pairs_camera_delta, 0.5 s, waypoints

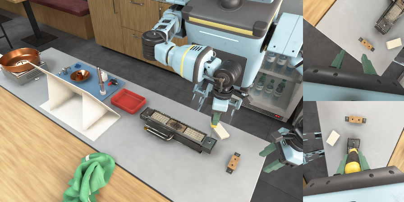R 244 67 823, 2 74 67, -29 64 -71, 29. L 390 206 736, -36 65 67, 15 -67 73, 51. Base. Camera 802, -1 -74 -67

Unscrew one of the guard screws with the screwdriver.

R: position x=-1 y=+4 z=+4 rotation rx=-0.7 ry=-37.7 rz=-33.9 grip=-29 | L: position x=+1 y=+0 z=+0 rotation rx=+0.0 ry=+0.1 rz=+0.3 | base forward=+0 left=+0 turn_left=+0.0
